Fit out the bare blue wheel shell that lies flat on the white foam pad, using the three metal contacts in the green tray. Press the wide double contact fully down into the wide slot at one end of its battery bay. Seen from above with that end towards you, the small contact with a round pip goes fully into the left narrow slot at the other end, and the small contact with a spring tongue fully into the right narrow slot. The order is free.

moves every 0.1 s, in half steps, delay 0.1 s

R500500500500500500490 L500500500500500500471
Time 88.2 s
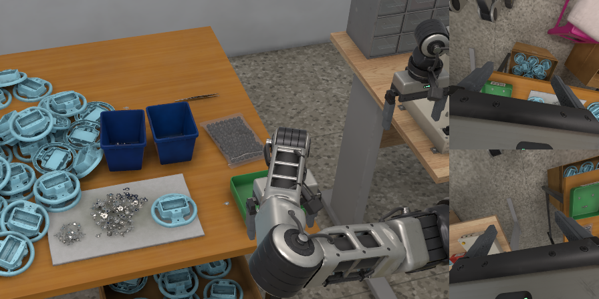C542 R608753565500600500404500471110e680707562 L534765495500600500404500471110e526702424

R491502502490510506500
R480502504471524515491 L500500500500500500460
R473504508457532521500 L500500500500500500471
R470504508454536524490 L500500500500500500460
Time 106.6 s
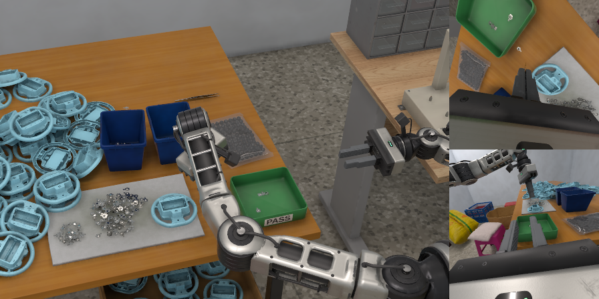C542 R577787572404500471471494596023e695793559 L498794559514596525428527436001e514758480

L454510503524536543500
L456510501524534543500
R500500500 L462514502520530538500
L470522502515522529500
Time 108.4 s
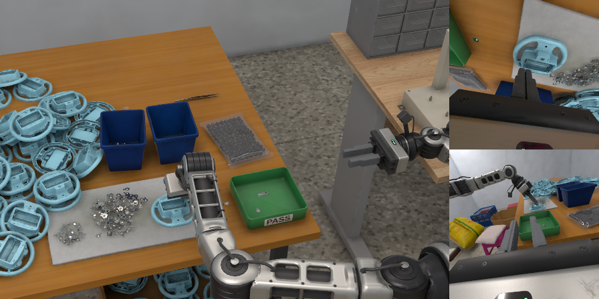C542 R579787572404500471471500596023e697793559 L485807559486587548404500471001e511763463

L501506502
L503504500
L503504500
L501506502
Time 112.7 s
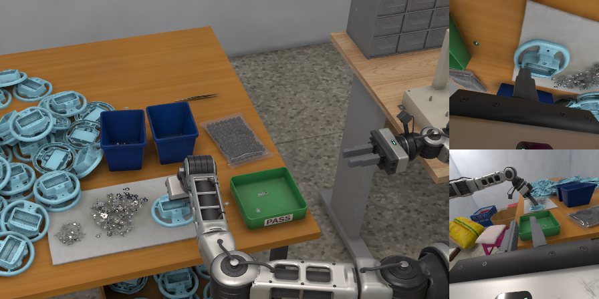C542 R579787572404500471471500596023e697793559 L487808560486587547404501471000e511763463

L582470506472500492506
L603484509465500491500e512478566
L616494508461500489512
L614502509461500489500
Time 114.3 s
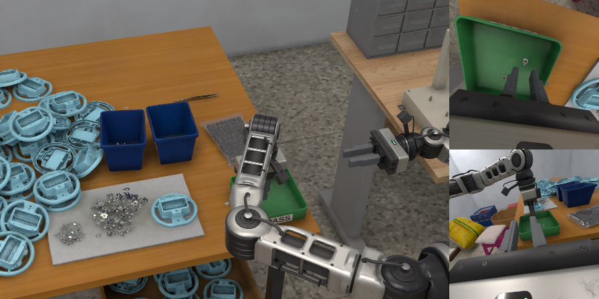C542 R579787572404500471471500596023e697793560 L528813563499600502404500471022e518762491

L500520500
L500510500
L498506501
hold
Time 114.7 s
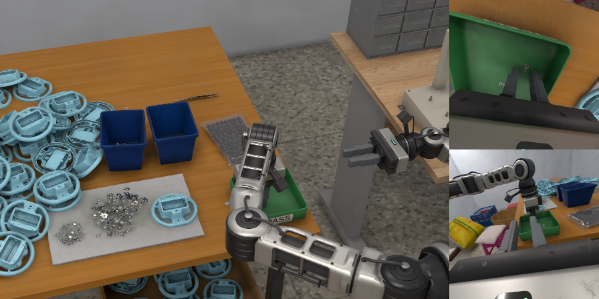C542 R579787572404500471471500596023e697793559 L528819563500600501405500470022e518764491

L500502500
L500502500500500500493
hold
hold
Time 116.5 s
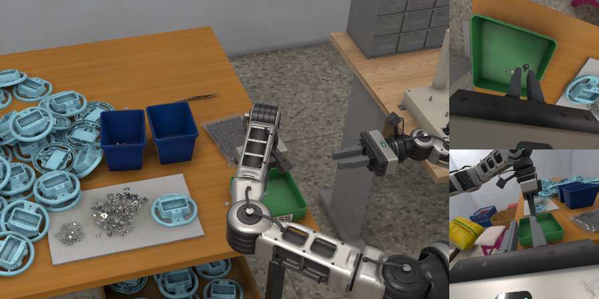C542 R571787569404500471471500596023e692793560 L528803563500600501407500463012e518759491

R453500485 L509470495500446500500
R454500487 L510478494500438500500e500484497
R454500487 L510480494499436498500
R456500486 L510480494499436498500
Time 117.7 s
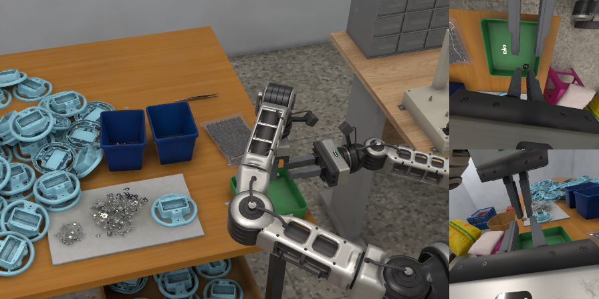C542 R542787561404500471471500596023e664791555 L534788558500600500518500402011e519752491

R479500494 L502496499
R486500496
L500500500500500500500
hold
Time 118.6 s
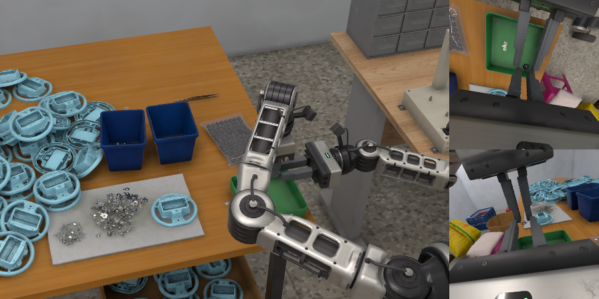C542 R538787559404500471471500596023e659790553 L535787558500600500529500404011e519751491

hold
R501500502500500500477
hold
hold
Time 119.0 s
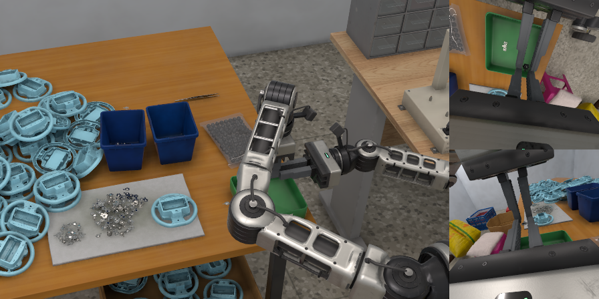C542 R538787559404500471471500596011e659790553 L535787558500600500529500404011e519751491

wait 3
L499500498500500500512
hold
L500500500
hold
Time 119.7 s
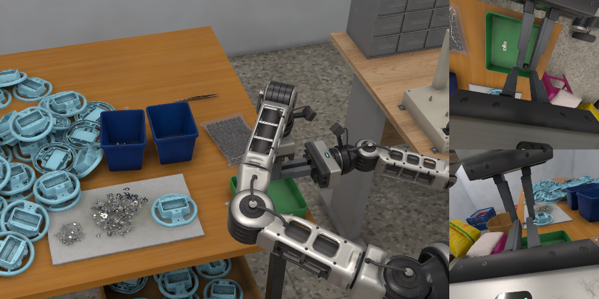C542 R538787559404500471471500596011e659790553 L535787558500600500529500404023e519751491

L497500500
L489498496
L483498496502500496500
L483498496505498488500
R500500500521500506500 L489502496508500472497
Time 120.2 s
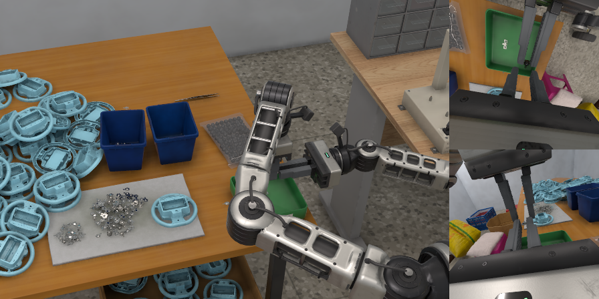C542 R538787559404500471471500596011e659790553 L533787558501600500529500404023e518751490

R500500500563500517500 L496504498513500457500
R499500498590500527500 L500504500515500447500
R499500498600498530500 L503502500517500443500
R500502500600500530500 L501504502518500442496
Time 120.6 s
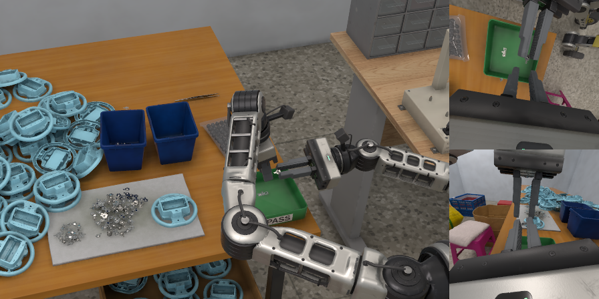C542 R538787559404500471474451584011e658793551 L532787557534593510529500404020e515758482

R500500500601500531500e496510493 L501504502518500442500
R500500500601500531500 L501504502517500443500
R500500500600500530500 L501504502518500445500
R499502498578498522500 L504504502515498453497
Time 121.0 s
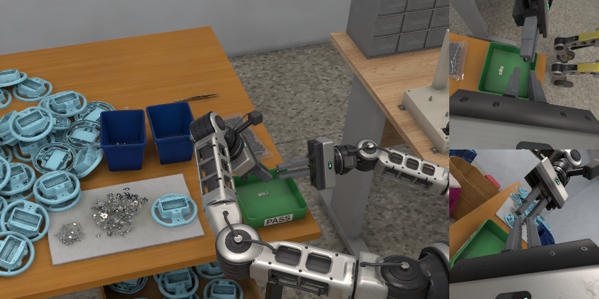C542 R538787559404500471489407535011e658794550 L532788558566572520529500404016e513763478

R499500498539498511500 L508502501511498467500
L513500502505500482500
L517500504e500500500
L515500505e500494500
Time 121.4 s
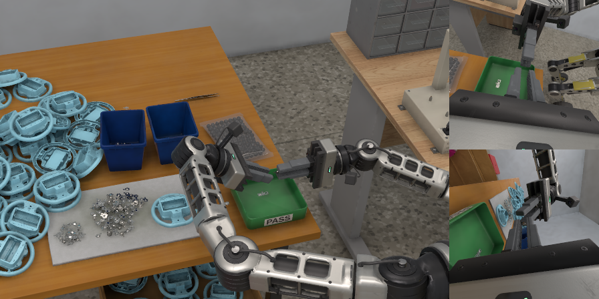C542 R538787559405501470500400500011e657796548 L533788558582551526530500405013e513768477

R501500502 L507500502500500500500
hold
hold
R500500500
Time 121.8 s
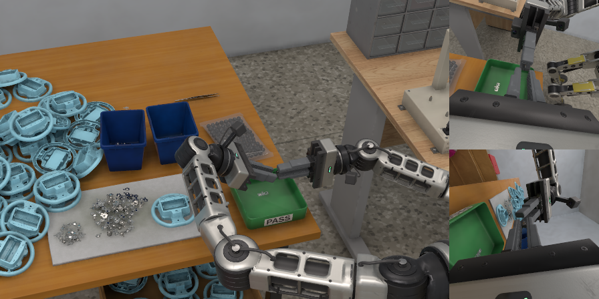C542 R538787559405501470499400500011e657795548 L535788559583550526530500404013e513768477

L500500500500500500487
hold
hold
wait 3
R500500500500500500512
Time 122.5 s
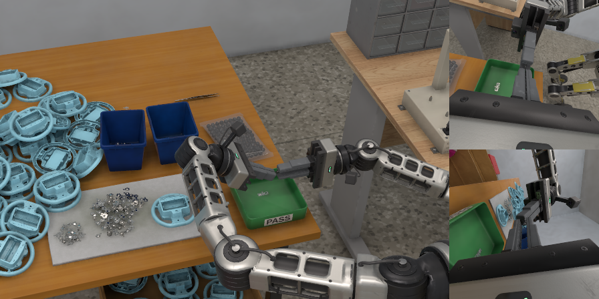C542 R538787559405501470499400500011e657795548 L535788559583550526530500404001e513768477

hold
hold
hold
R507500502 L493500498
R522500507 L479500494
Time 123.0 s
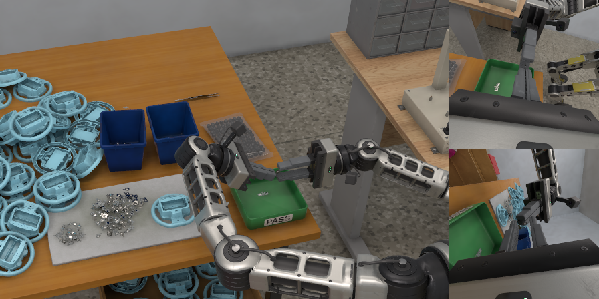C542 R538787559405501470499400500023e657796549 L535788558583550526530500404001e513768477

R535500509493500498500 L467500492503504503500
R540500513482500495500 L462502493506510510500
R543500513468500491504 L459504499513518524500
R547500515451500487500 L456506504519528537500
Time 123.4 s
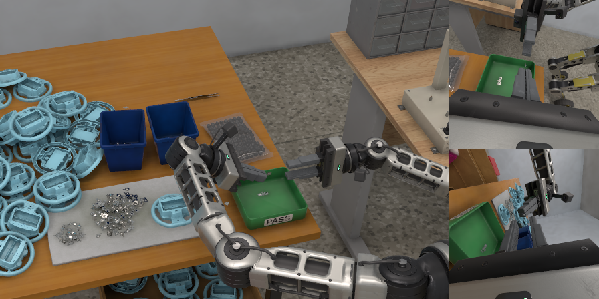C542 R544787561404501471497400506023e663797551 L529789557582552524526503404001e514767479

R550500515440500483504 L454508505522534544500
R549500516438500480500 L454510505524538546500
R549498516439500482500 L451510505524538546500
R549498516437500483500 L453510507525536547500
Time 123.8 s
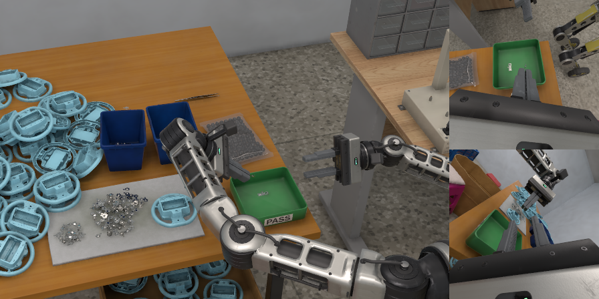C542 R555787564404501471486412545029e674797555 L519790558568572516499523403001e516763487

R550500515436500481505 L453508507525536547500
R550500515439500482500 L451510505524536546500
R550500515439498482500e550484515 L453510507524536546500
R550500515439498482500 L453508507525536547500e491488471
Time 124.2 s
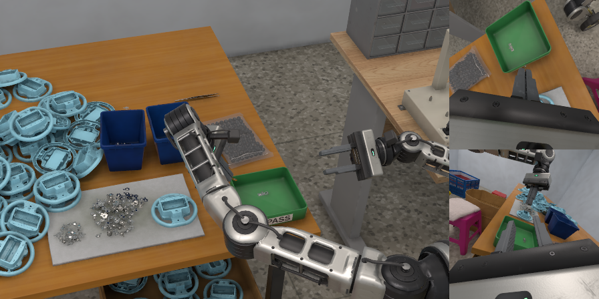C542 R567787568404500471475449582034e688795558 L508792559541590516459533415001e516759487

R549500516439500482504 L453508507525536547500
R549500516439500482500 L453508507524536546500
R537500513453500485500 L453510507524536546500
R518498505476500494500 L453508507524536546500
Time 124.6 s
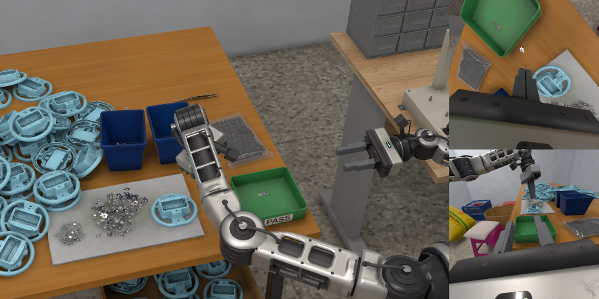C542 R576787571404500471471489595038e695793560 L499794561517596524431529433001e515758482

L453510504524536543500
L454512505524534543500
L461516504520530538500
L470522505515522529500
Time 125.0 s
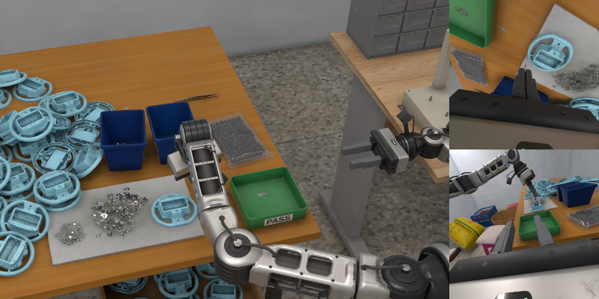C542 R579787572404500471471500596038e698792560 L487797562491591541408509462001e512761471

L481534503510514518500
L493544501507506508500
L497540500
L500526500500500500500
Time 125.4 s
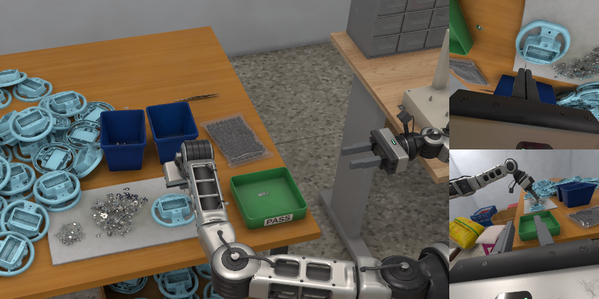C542 R579787572404500471471500596038e697792560 L484803562485587548404500470001e511763467

L499512498
hold
hold
hold
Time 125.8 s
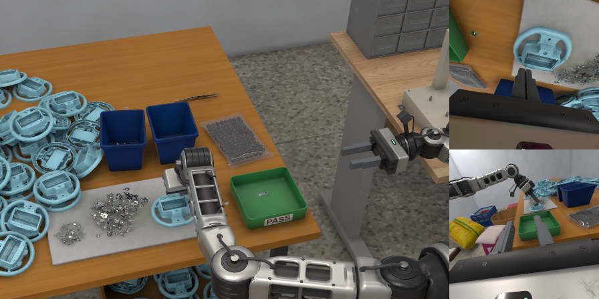C542 R579787572404500471471500596038e697792560 L484807562485587548404500471001e511764467

L501502502
L501506502
L501510502501502502500
L500510500
L500508500500500500500
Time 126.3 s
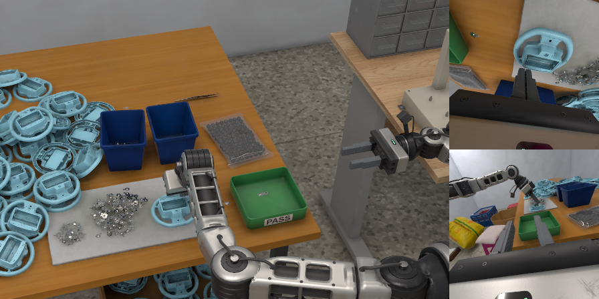C542 R579787572404500471471500596038e697792560 L484808563485586548404500471001e511765467

L501504502
L503502500
L503506500
hold
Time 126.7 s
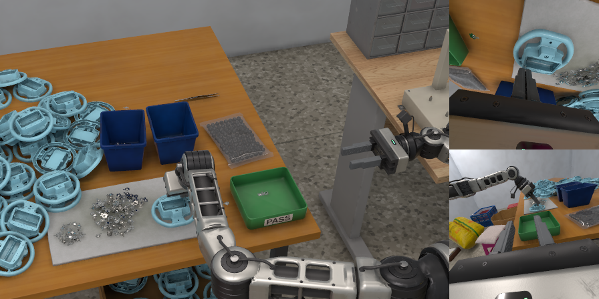C542 R579787572404500471471500596038e697792560 L484809563485586548404500471001e511765467

L500500500
hold
hold
hold
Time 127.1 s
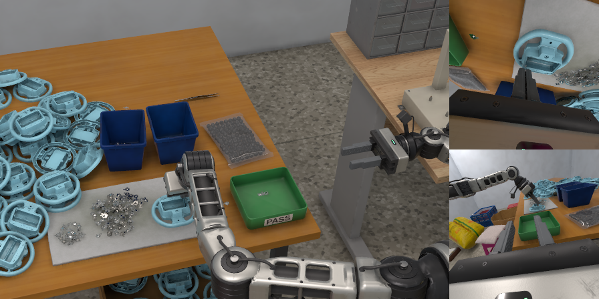C542 R579787572404500471471500596038e697792560 L484809563485586548404500471001e511765467

hold
hold
hold
hold
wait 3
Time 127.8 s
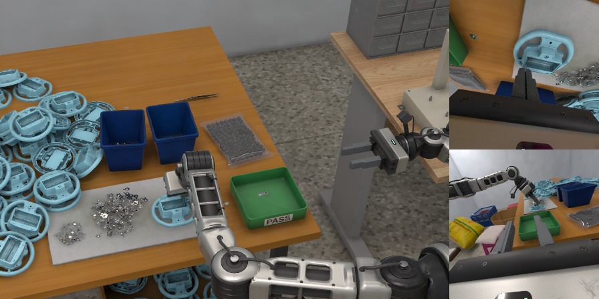C542 R579787572404500471471500596038e697792560 L484809563485586548404500471001e511765467

hold
hold
hold
hold
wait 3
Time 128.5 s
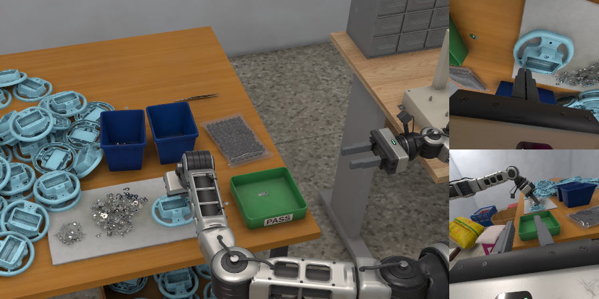C542 R579787572404500471471500596038e697792560 L484809563485586548404500471001e511765467

hold
hold
hold
hold
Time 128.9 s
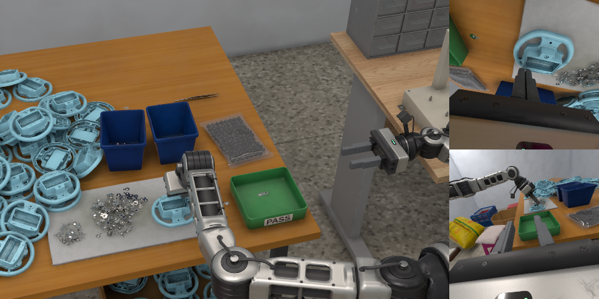C542 R579787572404500471471500596038e697792560 L484809563485586548404500471001e511765467

hold
hold
hold
hold
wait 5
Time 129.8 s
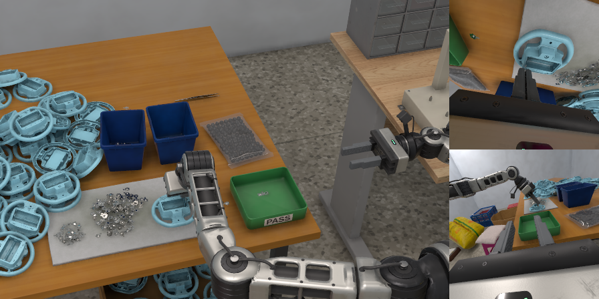C542 R579787572404500471471500596038e697792560 L484809563485586548404500471001e511765467

hold
hold
hold
hold
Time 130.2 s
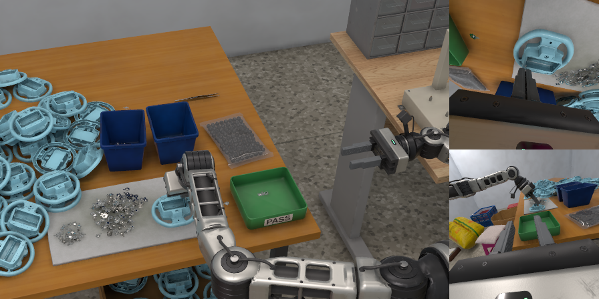C542 R579787572404500471471500596038e697792560 L484809563485586548404500471001e511765467

hold
hold
hold
hold
hold
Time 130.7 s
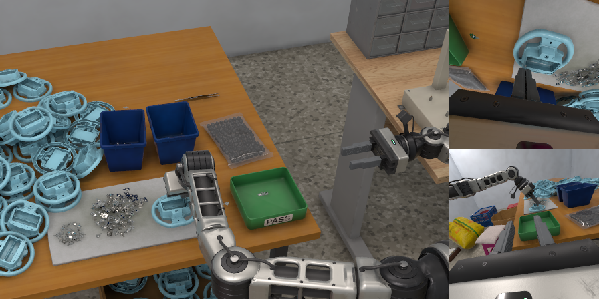C542 R579787572404500471471500596038e697792560 L484809563485586548404500471001e511765467

hold
hold
hold
hold
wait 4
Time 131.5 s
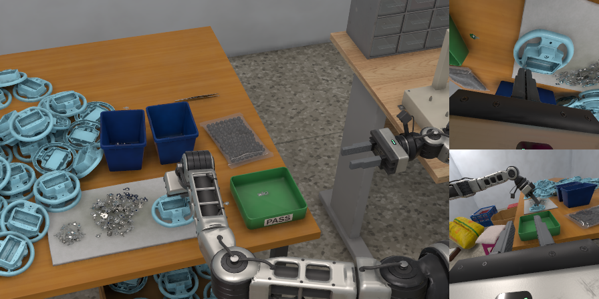C542 R579787572404500471471500596038e697792560 L484809563485586548404500471001e511765467

hold
hold
hold
hold
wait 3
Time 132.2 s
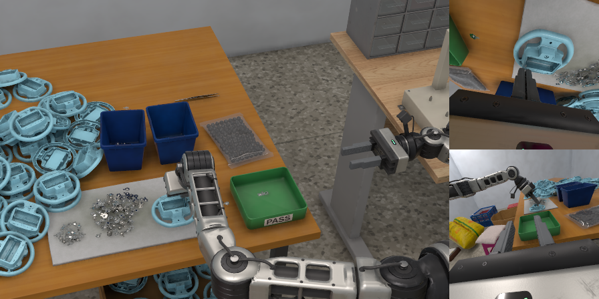C542 R579787572404500471471500596038e697792560 L484809563485586548404500471001e511765467

hold
hold
hold
hold
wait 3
